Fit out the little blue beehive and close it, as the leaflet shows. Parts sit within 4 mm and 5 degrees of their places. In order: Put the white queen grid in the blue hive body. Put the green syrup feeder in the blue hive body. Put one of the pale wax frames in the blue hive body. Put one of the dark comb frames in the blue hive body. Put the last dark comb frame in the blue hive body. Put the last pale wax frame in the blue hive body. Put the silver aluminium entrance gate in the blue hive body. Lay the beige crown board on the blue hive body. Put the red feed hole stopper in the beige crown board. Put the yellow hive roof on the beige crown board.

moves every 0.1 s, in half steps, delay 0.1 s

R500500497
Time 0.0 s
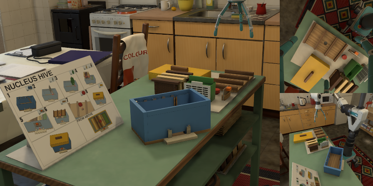C521 R606597702500600500452500412175t500404700i583548700m417548700e694512704

Re505516509
Re505532517
Re507546524
R504510499t500504500i497498500m503498500e511556528
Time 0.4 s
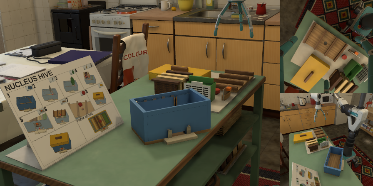C521 R606597702500600500452500412175t500404700i583548700m417548700e694513705

R517538503t500509500i492495500m508495500e521568527
R534572506t500512500i490494500m510494500
R546604511t500511500i490495500m510495500
R552622511t500511500i490495500m510495500
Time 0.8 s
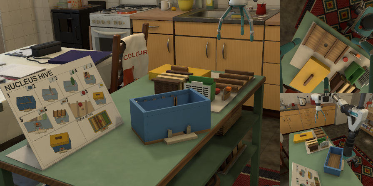C521 R609604703500600499452500412156t500416700i573542700m427542700e697523709

R552632508500494500500t500511500i491495500m509495500
R542628498501482499500t500511500i491494500m509494500
R519610479501460499500t500511500i491494500m509494500
R496582462501442499500t500511500i491494500m510494500
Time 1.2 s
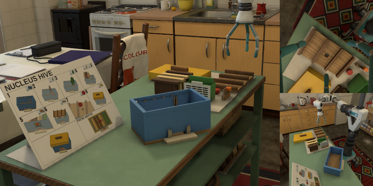C521 R617625704500600499457499410127t500431700i561535700m439535700e705539712

R475546454500438500500t500511500i490495500m510495500e478620529
R468518456501444501500t500511500i490495500m510495500e467672526
R464500460501452501500t500511500i490495500m510494500e454690519
R457492455500448500500t500512500i490494500m510494500e426682513
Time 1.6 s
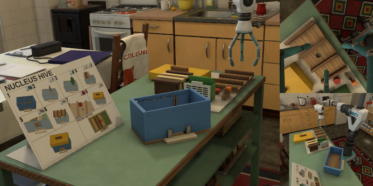C521 R614633698500600499489499401097t500446700i548528700m452528700e701558716

R444482445500436500500t500512500i490494500m510494500e397646511
R435480432501422499500t500512500i490494500m510494500e379596516
R428478428503414500500t500512500i490494500m511494500e375550517
R428476425503412500500t500512500i489494500m511494500e375530515
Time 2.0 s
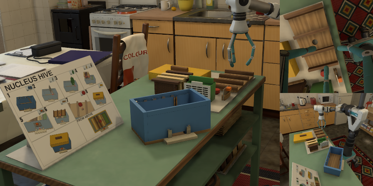C521 R605630689500600499526499403066t500463700i535520700m466520700e686586718

R428476425501412501500t500511500i489494500m511494500e373526506
R429476427500412500500t500506500i495497500m505497500e377514502
R428478428500412500500t500503500i495497500m504497500e381496501
R429478427500412500500t500507498i492495498m507495498e387480498
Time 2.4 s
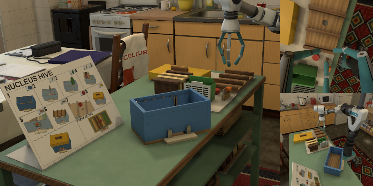C521 R593626677500600500570500429041t500475700i524514700m477514700e663591720

R429478427500412500500t500501500i498499500m502499500e390474495
R429478427499412501500i501500500e396474490
R429478427499412501500e394474482
R429478427499412501500t500499500e397474477
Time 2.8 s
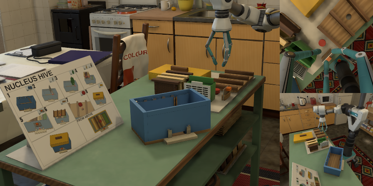C521 R581623666500600500596500472035t500476700i521512699m480512700e643588719

R429478427500412500500e397474471
R429476427500410500500e399474467
R431476425500410500500e403476463
R431478425499410501500e407476459
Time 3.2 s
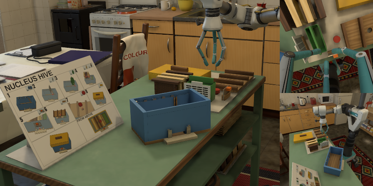C521 R569619654501600500597499523036t500476700i521512699m479512700e625584714

R429478427499412501500
R431488428500414503500
R432508429500416503500e436466462
R445534440500430503500e459454478
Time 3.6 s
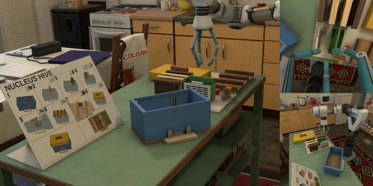C521 R557616642501600500574500567036t500476700i521512699m479512700e608580706

R464558460500452500500e486452497
R483562480499474501500e505464509
R496544493499490501500e511482512
R499522499e508492509
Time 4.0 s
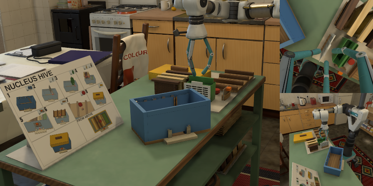C521 R551624636501600500553499585036t500476700i521512699m479512700e603573703

hold
R500502497
hold
hold
hold
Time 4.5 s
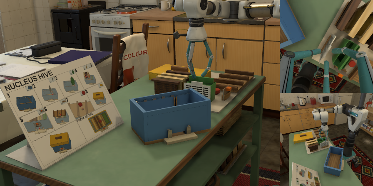C521 R551625636500600500553500585036t500476700i521512699m479512700e604573704

R501502496
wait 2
R501514496e504498501
R503526494e506494503
R501538496e508490506
R503542497e508498506
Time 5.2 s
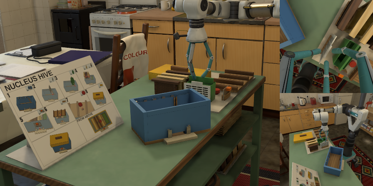C521 R551627635500600500553500585036t500476700i521512699m479512700e604572704

R501538499e507502504
R500530497
hold
R500508497
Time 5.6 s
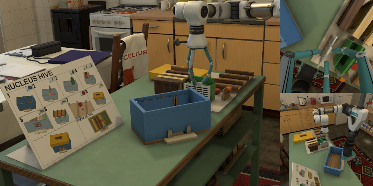C521 R551633635500600500553500585036t500476700i521512699m479512700e605572705

hold
hold
Rt500512501i490495500m509495500
hold
